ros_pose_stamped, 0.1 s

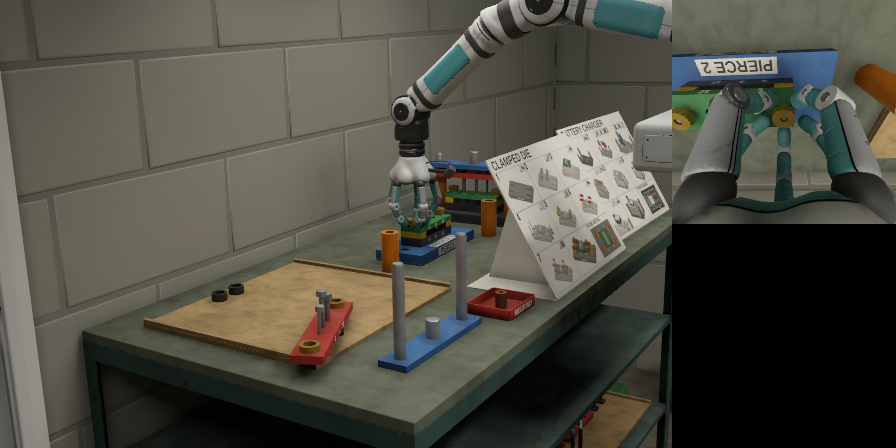R 740 -57 88, 0 0 -100, 81 58 0, 37, tips 0 -26 146, 25 -8 146, 15 21 146, -15 21 146, -25 -8 146. Base. Camera -247 1588 544, 58 -78 -23, -81 -58 -4
pose: {position: {x: 0.7399, y: -0.0573, z: 0.0877}, orientation: {x: -0.457, y: -0.890, z: 0.001, w: 0.000}}
gripper: {position: 0.0366}
thumb: {thumb_x: 0.0000, thumb_y: -0.0263, thumb_z: 0.1465}
index: {index_x: 0.0246, index_y: -0.0081, index_z: 0.1465}
middle: {middle_x: 0.0154, middle_y: 0.0214, middle_z: 0.1464}
ring: {ring_x: -0.0153, ring_y: 0.0213, ring_z: 0.1463}
little: {little_x: -0.0250, little_y: -0.0082, little_z: 0.1462}
base: {forward: 0.0000, left: 0.0000, turn_left: 0.000}

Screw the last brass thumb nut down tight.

pose: {position: {x: 0.7403, y: -0.0573, z: 0.0876}, orientation: {x: -0.461, y: -0.888, z: -0.003, w: -0.002}}
gripper: {position: 0.0348}
thumb: {thumb_x: 0.0000, thumb_y: -0.0243, thumb_z: 0.1465}
index: {index_x: 0.0236, index_y: -0.0071, index_z: 0.1465}
middle: {middle_x: 0.0144, middle_y: 0.0204, middle_z: 0.1464}
ring: {ring_x: -0.0156, ring_y: 0.0206, ring_z: 0.1465}
little: {little_x: -0.0240, little_y: -0.0082, little_z: 0.1462}
